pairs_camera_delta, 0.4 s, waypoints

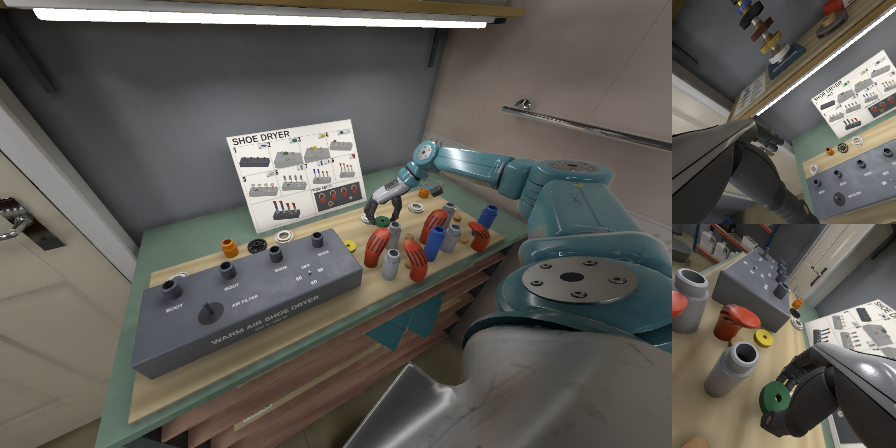R 143 -13 699, 0 77 64, -100 2 -2, 41, tips 15 15 125, 21 71 126, 4 71 125. L -156 -175 124, 0 77 64, 67 48 -57, 96, tips 15 12 123, 21 -106 124, 4 -106 125. Base. Camera 493, 0 -77 -64

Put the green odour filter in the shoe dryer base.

R: position x=-43 y=-37 z=-78 rotation rx=-0.1 ry=+0.1 rz=-0.1 grip=-15 thumb thumb_x=+1 thumb_y=+5 thumb_z=-1 index index_x=+0 index_y=-5 index_z=-1 middle middle_x=+0 middle_y=-2 middle_z=+0 | L: position x=+0 y=+1 z=+0 | base forward=+0 left=+0 turn_left=+0.0
